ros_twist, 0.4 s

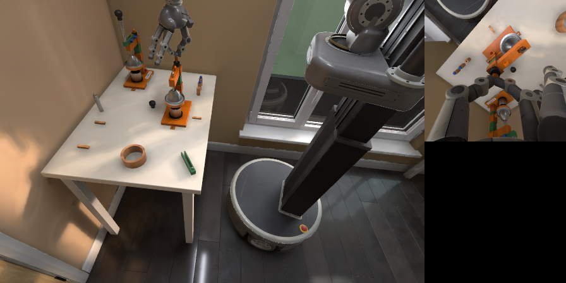R 664 26 1047, 1 0 -100, 49 87 0, 0, tips 0 -12 173, 30 106 171, 0 5 173, -30 100 174. Base. Camera 254 767 1426, 18 -65 -74, -93 -35 8

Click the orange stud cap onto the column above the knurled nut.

twist: {linear: {x: 0.001, y: 0.000, z: -0.021}, angular: {x: 0.00, y: 0.00, z: 0.00}}
gripper: {position: 0.000}
thumb: {thumb_x: 0.000, thumb_y: -0.054, thumb_z: 0.031}
index: {index_x: 0.000, index_y: 0.041, index_z: -0.032}
middle: {middle_x: 0.000, middle_y: 0.079, middle_z: 0.054}
ring: {ring_x: 0.000, ring_y: 0.057, ring_z: -0.037}
cmd_vel: {linear: {x: 0.000, y: 0.000}, angular: {z: 0.000}}
